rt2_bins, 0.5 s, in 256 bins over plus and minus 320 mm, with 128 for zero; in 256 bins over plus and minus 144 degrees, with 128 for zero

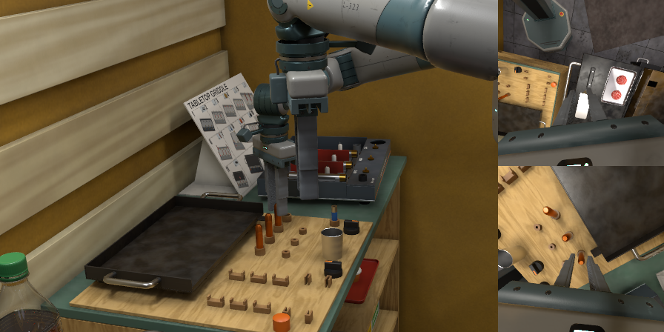R 556 -277 929, 0 0 -100, 46 -89 0, 30. L 542 329 1199, 0 0 -100, 0 100 0, 28. Base. Camera 629 1234 1528, -1 -95 -31, -100 3 -6

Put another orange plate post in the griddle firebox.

0 128 128 129 128 128 128 255 128 128 128 128 128 128 200 128 128 128
